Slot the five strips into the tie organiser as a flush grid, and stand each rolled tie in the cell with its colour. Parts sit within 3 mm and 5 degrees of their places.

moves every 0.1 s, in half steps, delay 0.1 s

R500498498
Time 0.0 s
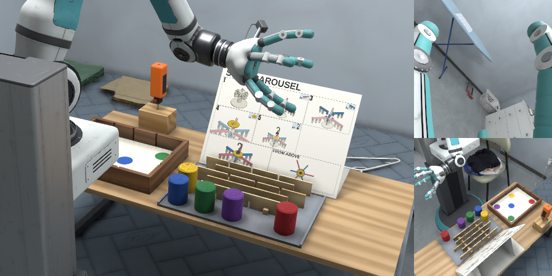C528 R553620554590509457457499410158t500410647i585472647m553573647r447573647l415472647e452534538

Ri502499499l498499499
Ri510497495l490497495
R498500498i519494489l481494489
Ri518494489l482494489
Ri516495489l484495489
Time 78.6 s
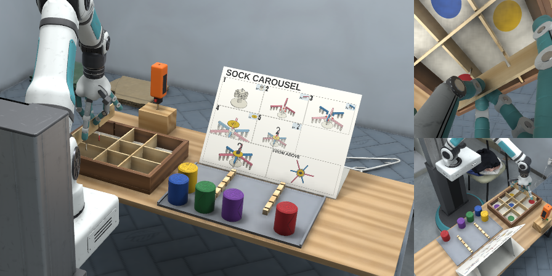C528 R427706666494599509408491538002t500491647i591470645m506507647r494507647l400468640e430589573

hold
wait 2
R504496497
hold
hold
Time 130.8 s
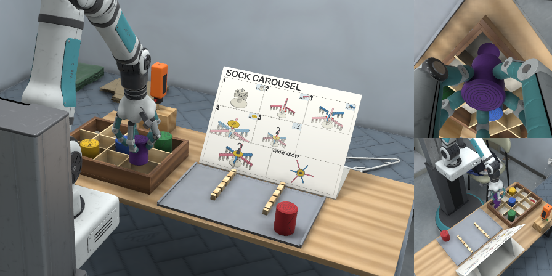C528 R465702628505599515415496552049t500468646i532490646m520527646r481526646l470490646e439574545

R502496498
Rt500509497m494490496l511504496
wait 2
R500512496
R500528496502500500500
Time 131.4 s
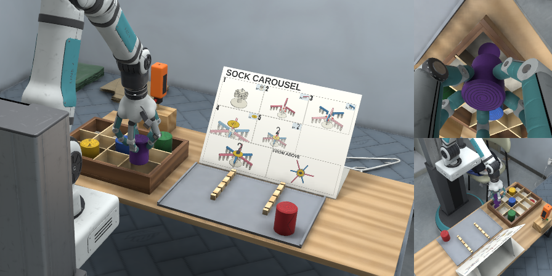C528 R465702628505599515415496552049t500468646i532490646m520527646r481526646l470490646e439574545

R500536496
R500536496
R500534498
R500532498
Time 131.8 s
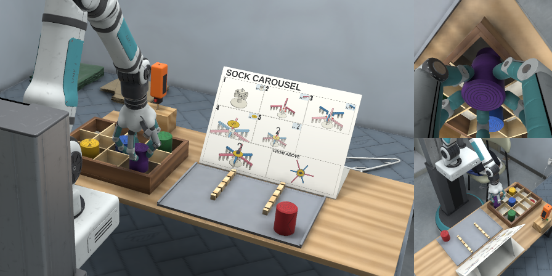C528 R465709628505599516415496552049t500468646i532490646m520527646r481526646l470490646e440576549

R500524498
R500516496
R502508496
hold
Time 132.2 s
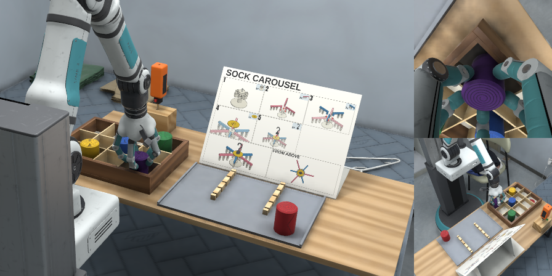C528 R465715628505599516415496552049t500468646i532490646m520527646r481526646l470490646e441578553

hold
R500500498t500507497i491503496m495493497r505493497l508502497
Rt500502499i497501499m498497499r502497499l503501499
Rt500499500i501500500m500501500r499500500l499500500
hold
Rt500499500i501500500m501501500r499501500l499500500
Rt500499500l499500500
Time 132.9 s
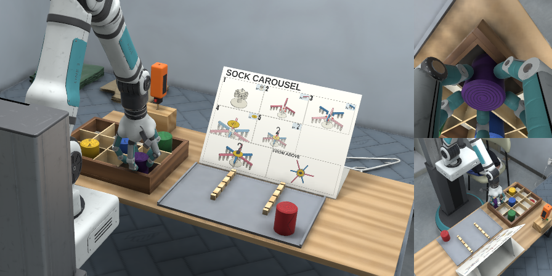C528 R465716628505599516415496552053t500466646i534489646m521529646r480528646l468490647e442578553

Rt500497500i503499500m502502500r498502500l497499500
Rt500493500i506498500m504505500r496505500l493497500
Rt500492500i507497500m505506500r496506500l492497500
Ri507497500m503505500
Ri506498501m501502500
Ri505498501
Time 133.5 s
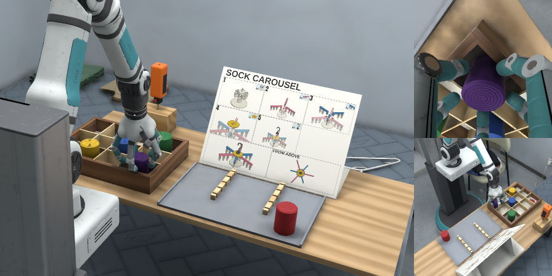C528 R465716628505599516415496552067t500459647i539488646m525534646r476533646l461487647e442578553

R500496498
R500480496i504498501
R504462497502502498500i503499501
R518452488509504495500i499501500
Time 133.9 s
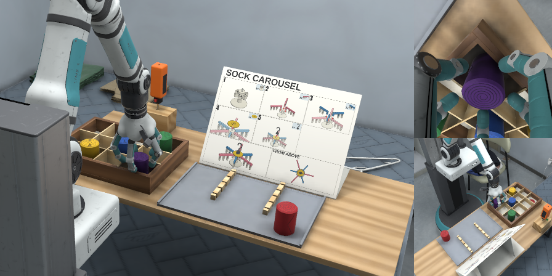C528 R465714628505599516415496552069t500458647i543486647m525534646r475534646l460487647e441577552

R533454476515508494500i497501500
R559464463521514491500
R578474453522520489500
R585480448519522490500
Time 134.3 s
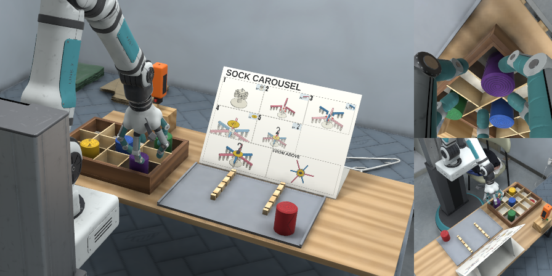C528 R473705624511596526418494557069t500458647i542486647m525534646r475534646l460487647e439573540

R587484446515522490500
R589488449511522491500
R589492449509522493500
R589492447507522493500
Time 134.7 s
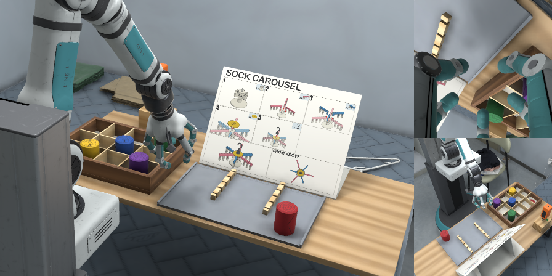C528 R493701613522591535428491569069t500458647i541487647m525534646r475534646l460487647e440571532

R589492449505524493500
R589494449502524496500
R591494449500522498500
R591496447498522498500
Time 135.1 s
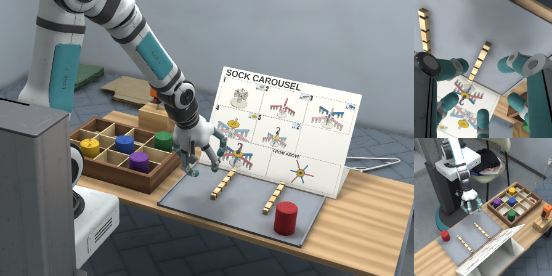C528 R512700602532589534441490580069t500458647i541487647m525534646r475534646l460487647e443571530

R591498449496524500500
R591498449496524503500
R591498449498522504500
R589500449498522504500
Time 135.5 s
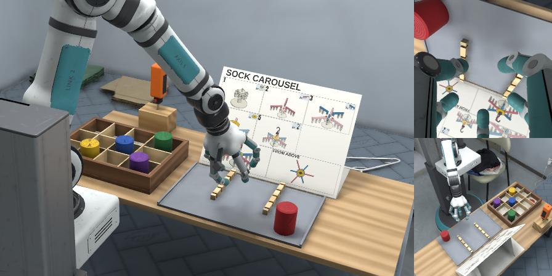C528 R533699591536589526456492589069t500458647i541487647m525534646r475534646l460487647e450573532

R587500448495522505500
R583502452495520507500
R576504457497518508500
R561506465497516508500
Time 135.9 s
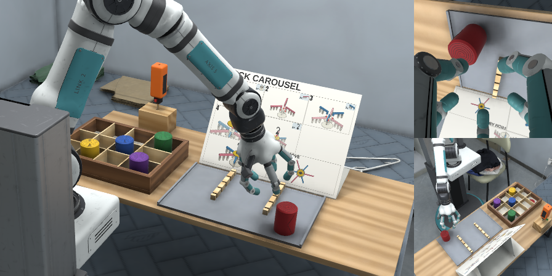C528 R553700580535592518471492595069t500458647i541487647m525534646r475534646l460487647e461576533

R543506475497512508500
R524504487
R507500495500502500500
hold
